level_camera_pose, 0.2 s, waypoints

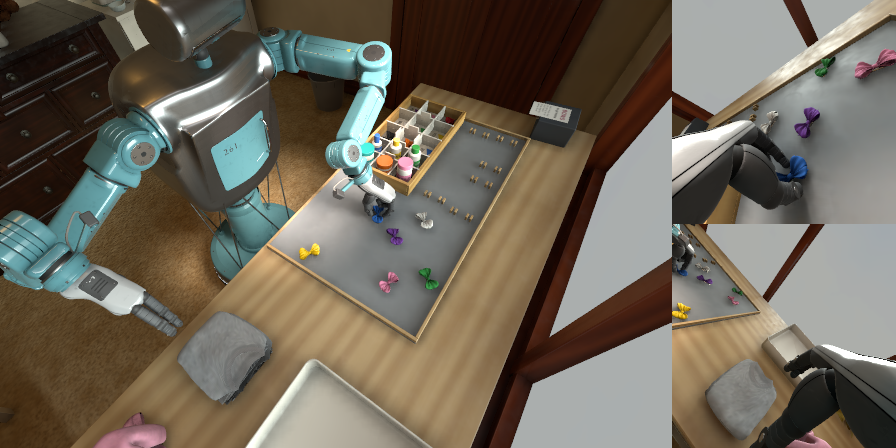R -377 551 218, 0 100 0, 90 0 -44, 96, tips 15 -12 123, 21 106 124, 4 106 125. L 71 738 569, -7 100 1, -99 -7 14, 14, tips 15 -27 125, 15 -67 126, 7 -44 74. Base. Camera 763, -5 81 59, 100 7 0
R406638304500600500590500456096t500500500i500500500m500500500 L518685392493600501401493514014t500500500i500500500m500500500 B500500500

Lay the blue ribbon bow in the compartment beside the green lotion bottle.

L518685392493600501401493514005t500494500i500506500
